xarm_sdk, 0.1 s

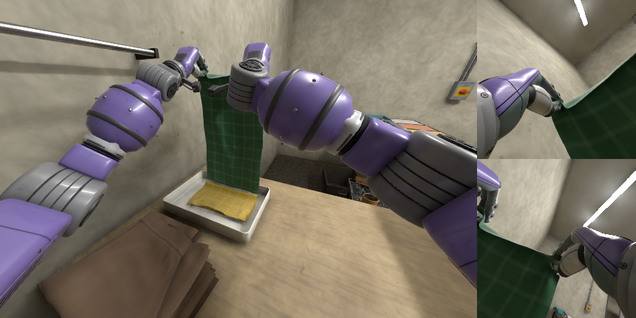R 750 24 468, 93 -11 -34, 34 -4 94, 0, tips 19 46 121, 22 56 126, 4 48 123, -12 47 121. L 809 207 475, 93 -12 -34, -34 4 -94, 0, tips 17 -48 121, 22 -55 126, 4 -50 125, -12 -47 121. Base. Head 7 26. Camera 204 11 444, 89 11 -43, 12 -99 0
right.set_servo_cartesian([749.8, 24.4, 468.5, 109.8, 0.1, 83.0])
right.set_gripper_position(0)
right.move_thumb(19.0, 46.0, 121.3)
right.move_index(22.4, 56.1, 126.3)
right.move_middle(4.4, 47.8, 122.6)
right.move_ring(-12.2, 47.1, 121.2)
left.set_servo_cartesian([809.0, 206.7, 475.1, -110.0, -0.1, -97.4])
left.set_gripper_position(0)
left.move_thumb(16.5, -47.7, 121.4)
left.move_index(22.2, -55.2, 126.5)
left.move_middle(4.4, -50.0, 124.7)
left.move_ring(-12.5, -47.0, 121.2)
base.move(0.0, 0.0, 0.0)
head.move(6.9, 25.7)

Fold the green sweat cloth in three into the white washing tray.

right.set_servo_cartesian([749.7, 24.0, 468.2, 109.8, 0.1, 83.0])
right.move_thumb(19.0, 66.9, 110.2)
right.move_index(19.4, 35.4, 116.9)
right.move_middle(4.5, 45.1, 121.1)
right.move_ring(-12.2, 47.0, 121.2)
left.set_servo_cartesian([809.1, 206.7, 474.9, -110.0, -0.1, -97.4])
left.move_thumb(18.9, -68.4, 110.3)
left.move_index(19.4, -33.8, 117.1)
left.move_middle(4.9, -42.6, 120.4)
left.move_ring(-12.5, -47.6, 121.2)
base.move(-0.3, -0.1, 0.0)
